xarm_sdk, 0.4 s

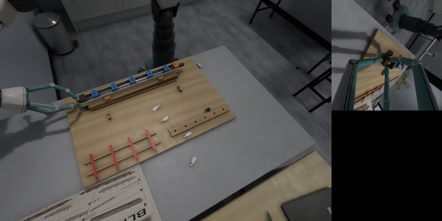R 401 -578 56, -3 77 -64, -2 64 77, 25, tips 0 -22 199, 15 8 199, -15 9 199. Base. Camera 850 -419 607, -43 23 -87, 43 90 3
arm.set_servo_cartesian([400.5, -577.9, 56.3, 130.0, 0.0, -178.0])
arm.set_gripper_position(122)
arm.move_thumb(0.0, -22.0, 199.3)
arm.move_index(15.4, 8.2, 199.3)
arm.move_middle(-14.9, 8.9, 199.3)
base.move(0.0, 0.0, 0.0)

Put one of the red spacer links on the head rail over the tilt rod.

arm.set_servo_cartesian([401.7, -592.6, 68.1, 130.0, 0.1, -177.9])
arm.set_gripper_position(123)
arm.move_thumb(0.0, -22.2, 199.4)
arm.move_index(15.8, 8.1, 198.9)
base.move(0.0, -0.1, 0.0)
